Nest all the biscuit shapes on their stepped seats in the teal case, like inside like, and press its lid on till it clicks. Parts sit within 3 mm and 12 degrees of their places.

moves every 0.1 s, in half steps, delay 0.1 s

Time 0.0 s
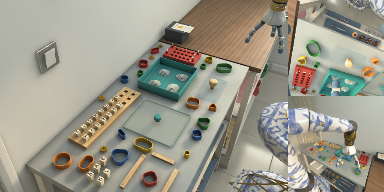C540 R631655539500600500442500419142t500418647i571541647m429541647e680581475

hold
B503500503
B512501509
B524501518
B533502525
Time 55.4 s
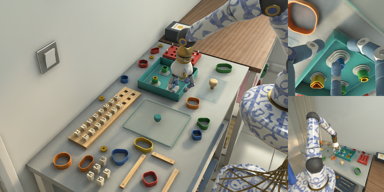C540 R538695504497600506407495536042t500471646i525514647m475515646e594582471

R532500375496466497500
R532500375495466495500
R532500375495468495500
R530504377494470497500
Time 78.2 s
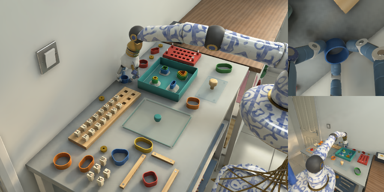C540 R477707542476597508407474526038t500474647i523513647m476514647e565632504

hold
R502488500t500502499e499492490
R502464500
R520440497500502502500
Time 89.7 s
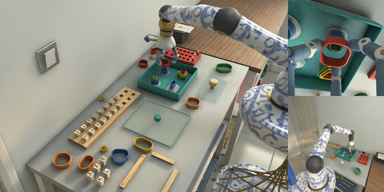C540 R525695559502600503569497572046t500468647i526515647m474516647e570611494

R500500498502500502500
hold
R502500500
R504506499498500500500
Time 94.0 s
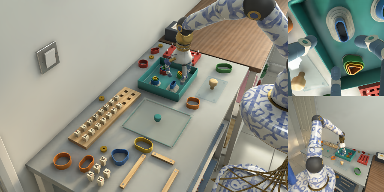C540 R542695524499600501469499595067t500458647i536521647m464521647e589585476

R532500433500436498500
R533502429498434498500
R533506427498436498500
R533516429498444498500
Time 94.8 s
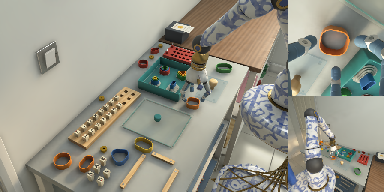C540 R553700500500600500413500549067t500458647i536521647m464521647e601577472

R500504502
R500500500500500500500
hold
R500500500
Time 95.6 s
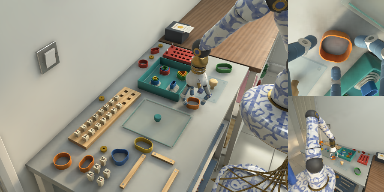C540 R554704499500600500412500547067t500458647i536521647m464521647e598579473

R500522500
R500514500
hold
hold
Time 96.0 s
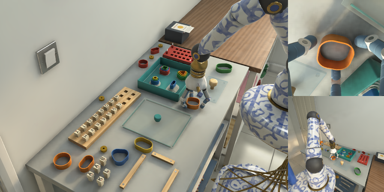C540 R554708499500600500412500548067t500458647i536521647m464521647e595581473

hold
Rt500506500i495497500m505497500
hold
Rt500506499i495497499m505497499
Rt500506499i495497499m506497499
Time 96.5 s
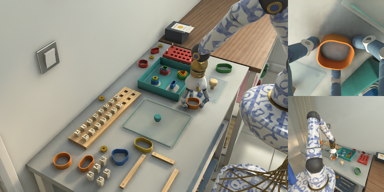C540 R554708499500600500412500548058t500463647i532518647m468518647e595581473

Rt500501500i495497500m501500500
Rt500503499i496498499m504497499
R500488502500504500500t500504499i495498499m505497499
R499464504500510500500i496498499
R492442517500524500500
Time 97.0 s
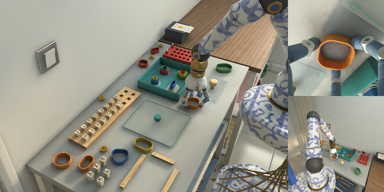C540 R554707499500600500413500549055t500464647i531518647m468518647e595581473

R481432541500546500500
R470442564500560500500
R466464575500566500500
R464484575500570500500e456532504
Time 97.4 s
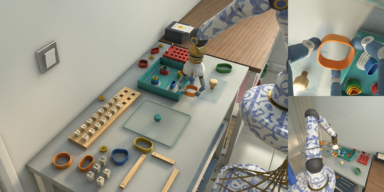C540 R550694507500600500431500573055t500465647i531518647m469518647e599578473

R465496573500570500500
R467500571502568500500
R467500571502568502500
R467500571500570502500
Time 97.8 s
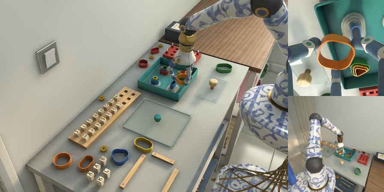C540 R542693524501600500478501597055t500465647i531518647m469518647e589585475

R467500571500570502500
R466502575502568500500
R464502577502568500500
R462504580500564502500e458558546
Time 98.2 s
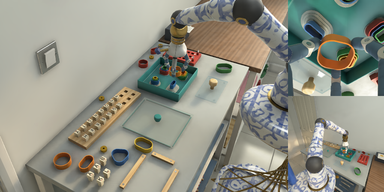C540 R534693539501600500530500595055t500465647i531518647m469518647e579596482

R462506580500558502500e463560553
R468510567500544502500e474552550
R479516543500526502500
R491512521502512502500
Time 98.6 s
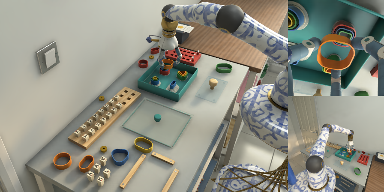C540 R526694556501600499567500574055t500465647i531518647m469518647e571608493

hold
hold
hold
hold
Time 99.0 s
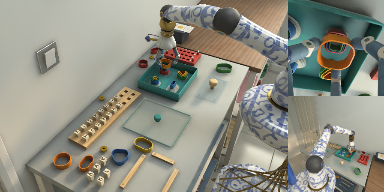C540 R525696559500600500571500570055t500465647i531518647m469518647e570611495

R500508500500498500500
R500518502
R500532502500498500500
R500540500
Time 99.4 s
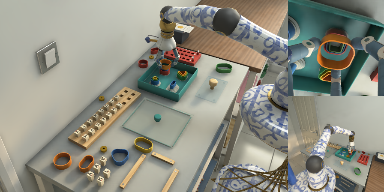C540 R525698559500600500570500571055t500465647i531518647m469518647e570612495

R500536500
R500528500
R500518500i496497498
R500510500
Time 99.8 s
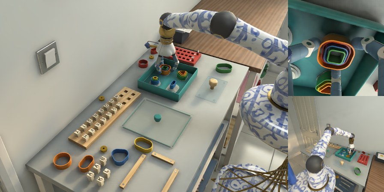C540 R525705559500600500570500571055t500465647i531518647m469518647e568615496

hold
R500504500
hold
hold
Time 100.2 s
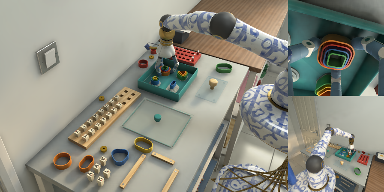C540 R525707559500600500570500571055t500465647i531517646m469518647e568616496

hold
Rt500502500i498499500m502498500
Rt500501500i499500500m501500500
Rt500499500i501500500m499501500
Rt500498500i501501500m498501500
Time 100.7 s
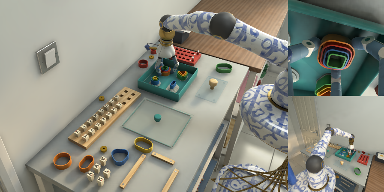C540 R525707559500600500570500571056t500464647i531518646m469518647e568616496

Rt500497500i502501500m498501500
Rt500497500i503501500m497501500
Rt500496500i503502500m497502500
hold
hold
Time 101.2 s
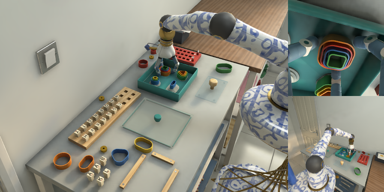C540 R525707559500600500570500572064t500460647i535520646m465520647e568616496

Rm499500500
R502492502
R502482502
R500466500
R498452498
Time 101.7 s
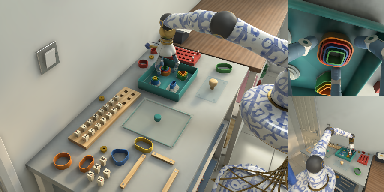C540 R525703559500600500570500571066t500459647i535520646m464521647e569614496

R500450498
R500460500
R500476500
hold
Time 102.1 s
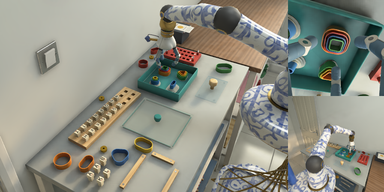C540 R525695559500600500570500572066t500459647i535520646m464521647e571610496

hold
R500498500
hold
B500496500
B500485500
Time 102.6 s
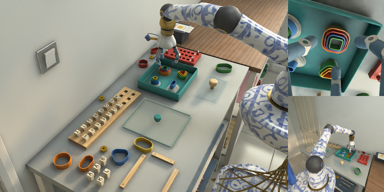C540 R525694559500600500570500572066t500459647i535520646m464521647e571610496

B499471501
B499461501
B499458500
R500500500 B500462500
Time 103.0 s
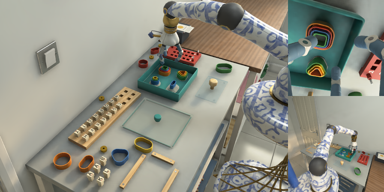C540 R531694568500600500570500572066t500459647i535520646m464521647e576610505

B500473500
R500500498 B500487500
hold
hold
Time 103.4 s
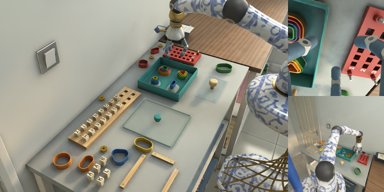C540 R537695579500600500570500572066t500459647i535520646m464521647e582610516

hold
hold
hold
hold
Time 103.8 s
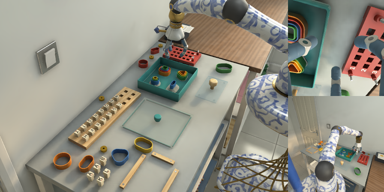C540 R537694579500600500570500572066t500459647i535520646m464521647e582610515

R497486506500494500500t500505500i496498500m505497500
R492476513502482500500
R485482524506462499500t500506500i496497500m505497500
R480494533508444499500t500506500i496497500m505497500
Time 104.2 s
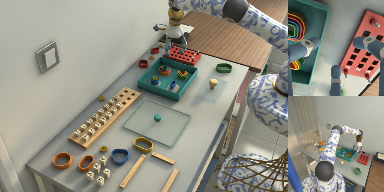C540 R535691581500600501562499578058t500463647i532519646m468518647e583609517

R478498535508434499500t500505500i496497500m505497500
R480498533508432501500t500501499i499500500m502499499
R482500529508432501500t500504499i495497499m506497498
R483500526508432499500t500501500i498499500m501500500
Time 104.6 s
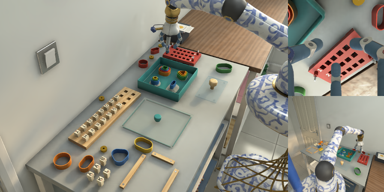C540 R531691588498600507518493598049t500468646i529517646m472516647e583611523

R485500526508432499500e502506518
R485500526508432501500
R485500524508432501500
R485500526508432499500
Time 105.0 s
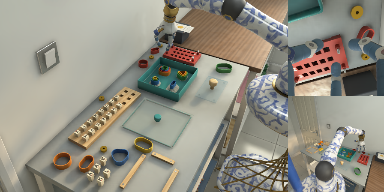C540 R527691594494599511467487594046t500469647i527515646m474516647e584612527

R485500526508432499500
R485502526508432499500
R485504526508434501500
R486506528508434501500
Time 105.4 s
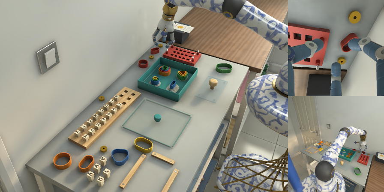C540 R524691600488599513425483564046t500469647i527515646m474516647e586613533

R484508528508432501500
R484512528508432499500
R484520528508434499500
R485528526508438501500
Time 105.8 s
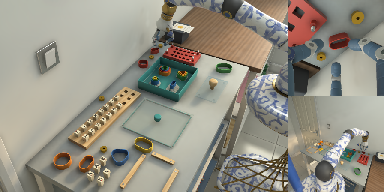C540 R520694606482598511404481518046t500469647i527515646m474516647e588617542

R492530515504456501500
R499526506502476500500
R500514500502490500500
R500506500
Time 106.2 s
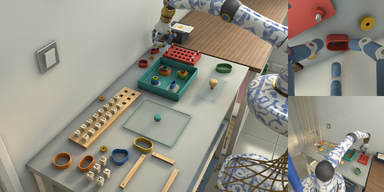C540 R518700609480598508402481490046t500469647i527515646m474516647e589624548

hold
hold
R494504499
R488510500
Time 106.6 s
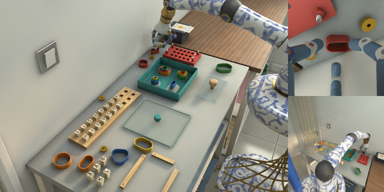C540 R518700609479597509402480490046t500469647i527515646m474516647e589624548

R488518500
R492524501
R496526501
R500526500
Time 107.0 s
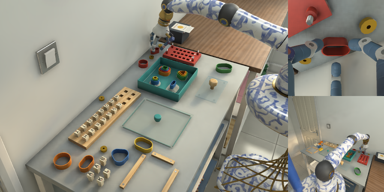C540 R516704609480598509402481490046t500469647i527515646m474516647e588629549

R500516500
R500508500
hold
hold
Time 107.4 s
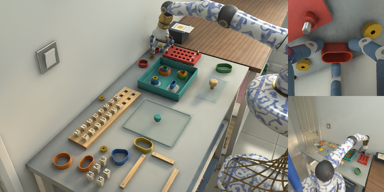C540 R516708609479597509402480490046t500469646i527515646m474516647e587631549

hold
Rt500505500i496498500m505497500
hold
Rt500505500i496498500m505497500
R500500500t500505500i496498500m505497500
Rt500501500i496498500m501499500
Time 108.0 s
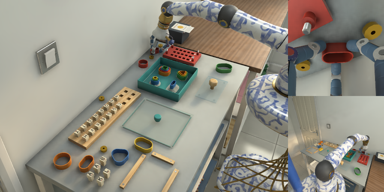C540 R516708609479597509402480490037t500474647i524514646m477513647e587631549

Rt500502499i498499499m504498498
Rt500503498i496498498m506496497
Ri497498498
R502486500500498500500t500503499m505497498
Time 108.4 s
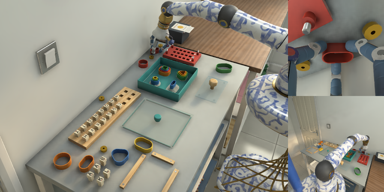C540 R516708609479597509402480490035t500475646i523513646m478513647e587631549

R501460496500496500500i497499499
R507438475500494500500e500440468
R514428440500488500500
R522440404500482500500
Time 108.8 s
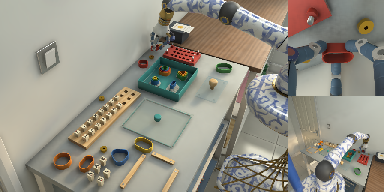C540 R517698605479597508403480486035t500475646i523512646m479513647e588618543

R529468383500478500500
R532488373500476498500
R531496369500474498500
R531500367498472498500
